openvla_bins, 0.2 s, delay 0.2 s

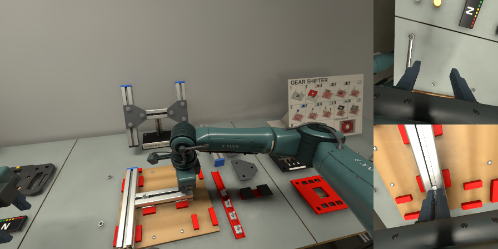R -8 201 513, 0 81 59, -19 -58 79, 6. L -389 217 362, 0 81 59, -18 -58 79, 58. Base. Camera 1381, 0 -81 -59

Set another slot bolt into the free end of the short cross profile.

128 128 128 128 128 128 0 128 128 128 128 128 128 134 128 128 128
